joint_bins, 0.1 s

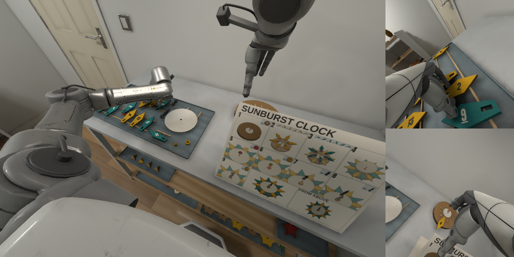R joints 107 37 -65 101 -104 97 -95, 531 54 1181, 0 0 -100, 100 0 0, 104, tips 9 -10 133, 25 112 135, 7 113 135, -11 113 131. L joints 41 66 -51 100 44 -104 126, 609 529 865, 0 0 -100, -2 -100 0, 16, tips 16 -27 122, 18 -73 124, 7 -47 80, -11 -43 72. Torso joints 706. Base. Head 26 49. Camera 126 36 1401, 59 29 -76, 44 -90 0

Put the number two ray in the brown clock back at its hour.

128 128 128 128 128 128 128 255 128 128 128 128 128 128 128 128 128 128 128 128 128 128 128 128 128 128 128 41 128 128 128 128 128 128 128 128 128 128 128 128 128 128 128 128 128 128
